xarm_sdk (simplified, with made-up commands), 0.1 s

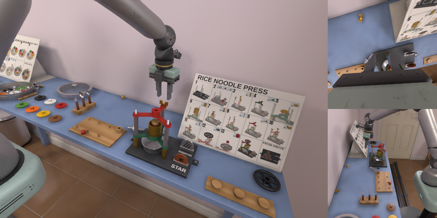R 528 -293 192, 10 -5 -99, -15 -99 4, 38. Base. Camera -41 -518 490, 80 31 -51, 41 -91 9
arm.set_servo_cartesian([528.1, -292.5, 192.4, 177.9, -6.0, -8.2])
arm.set_gripper_position(292)
base.move(0.0, 0.0, 0.0)

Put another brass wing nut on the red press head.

arm.set_servo_cartesian([572.2, -272.4, 156.3, 177.1, -12.2, -13.4])
